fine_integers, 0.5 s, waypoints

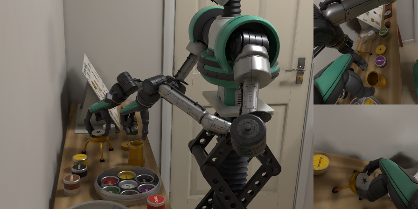R 480 5 94, 2 -6 -100, 87 -49 5, 45, tips 15 16 124, 24 76 125, 6 76 126, -10 43 56, -22 42 51. L 351 111 123, 0 0 -100, -57 82 0, 60, tips 15 -9 124, 24 -84 126, 6 -84 125, -10 -40 66, -22 -39 60. Base. Camera 461 1424 633, -13 -95 -30, -99 13 2
48045,515,9352,26628,15530,-160,4541,1486,1557,12446,2397,7621,12547,599,7574,12560,-1014,4311,5590,-2190,4159,5135,35080,11091,12308,-9423,29937,-58,5993,1486,-908,12440,2364,-8372,12565,606,-8429,12529,-1007,-4013,6638,-2162,-3889,5986,0,0,0

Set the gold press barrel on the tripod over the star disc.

48048,477,9294,26636,15524,-168,5788,1488,1005,12436,2402,8256,12542,600,8259,12548,-1014,4311,5890,-2190,3959,5535,35076,11095,12308,-9423,29935,-55,6001,1539,-951,12453,2373,-8374,12561,603,-8446,12532,-1014,-4051,6630,-2140,-3898,5981,19,0,1
